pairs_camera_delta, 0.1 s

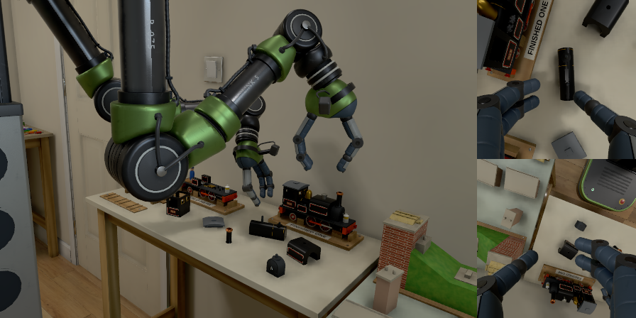R 162 6 724, -4 97 25, -96 -10 25, 44, tips 0 -31 145, 12 30 147, -12 30 146. L 60 97 1021, 29 94 17, -47 30 -83, 40, tips 0 29 146, 12 -28 147, -12 -28 147. Base. Camera 452, 4 -97 -25

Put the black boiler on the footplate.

R: position x=+0 y=+0 z=+0 grip=+1 thumb thumb_x=+0 thumb_y=+1 thumb_z=+0 index index_x=+0 index_y=-1 index_z=+0 middle middle_x=+0 middle_y=+0 middle_z=+0 | L: position x=+12 y=+22 z=-16 rotation rx=-3.7 ry=-9.1 rz=+2.6 grip=-1 thumb thumb_x=+0 thumb_y=+0 thumb_z=+0 index index_x=+0 index_y=+0 index_z=+0 middle middle_x=+0 middle_y=+0 middle_z=+0 | base forward=+0 left=+0 turn_left=+0.0
